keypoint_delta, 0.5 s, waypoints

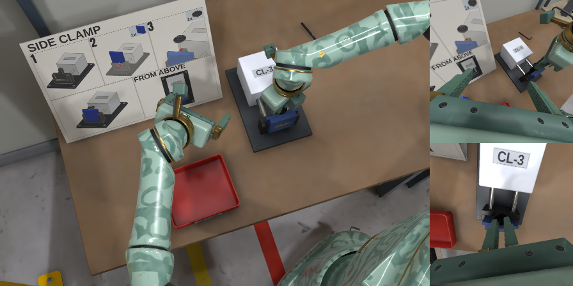R 154 1147 465, 0 100 0, 78 0 63, 12. L -33 1046 419, 32 70 64, 89 0 -45, 110. Base. Camera 1273, 0 95 31, 100 0 0

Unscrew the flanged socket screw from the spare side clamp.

R499500501481500533521500464 L499501500 B500500500
